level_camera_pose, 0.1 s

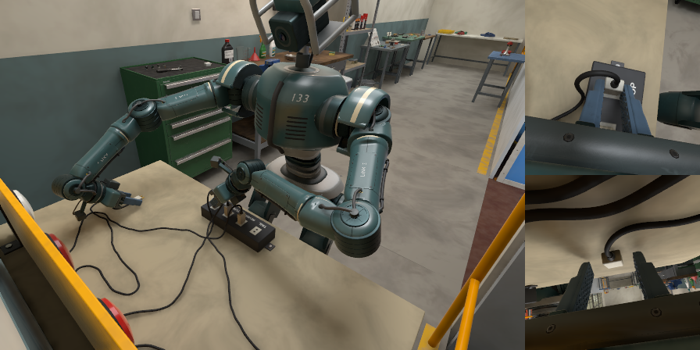R -410 590 760, 44 64 63, -82 1 57, 50. L -116 539 703, -50 76 41, 64 0 77, 21. Base. Camera 611, 2 53 85, 100 -4 0
R397648440544564563418501557050 L471635426450576541564500577021 B500500500

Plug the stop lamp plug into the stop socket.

R397648440544564562418501557010 L471635426451576541564500577050
